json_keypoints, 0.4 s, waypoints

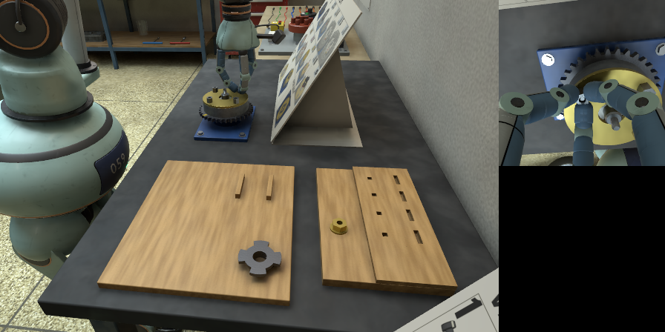R 326 153 943, -1 0 -100, -59 -81 1, 7, tips 0 -11 145, 11 4 146, -8 7 145. Base. Camera 443 -610 1246, -11 82 -57, 99 11 -3
{"arm": {"points": [327.0, 153.1, 1063.1, 333.9, 163.5, 943.0, 318.3, 142.1, 943.2], "thumb": [0.0, -11.4, 145.5], "index": [11.5, 3.8, 146.1], "middle": [-7.8, 6.7, 145.4]}, "base": [0.0, 0.0, 0.000]}

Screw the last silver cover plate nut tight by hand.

{"arm": {"points": [327.7, 152.4, 1063.9, 332.6, 160.2, 943.8, 320.7, 144.1, 943.9], "thumb": [0.0, -7.5, 143.5], "index": [3.3, 3.0, 143.1], "middle": [-4.1, 0.3, 142.5]}, "base": [-0.5, 0.2, 0.000]}
